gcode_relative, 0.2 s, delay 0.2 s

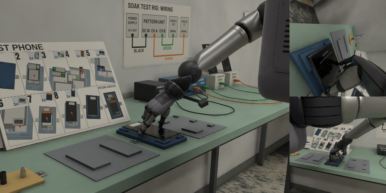R 475 -31 26, 41 4 -91, -9 100 0, 57, tips 12 -8 104, 12 85 105, 5 37 57, -8 35 50. Base. Camera -155 598 310, 71 -68 -21, -69 -73 2

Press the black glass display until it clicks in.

G91 G1 X-0.1 Y0.3 Z6.0 A0.0 B0.0 C0.0 S56.3
M100 (middle) 0.0 -0.3 1.3
